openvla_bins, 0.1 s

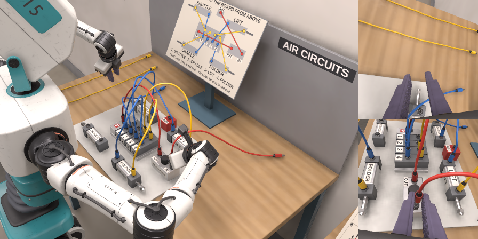R -20 129 1242, -35 13 93, 88 -30 38, 14. L -278 -187 1528, -5 34 94, 54 -78 32, 27. Base. Camera 1000, 0 -77 -64

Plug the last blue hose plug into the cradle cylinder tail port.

128 128 128 128 128 128 0 129 123 136 132 133 141 55 128 128 128
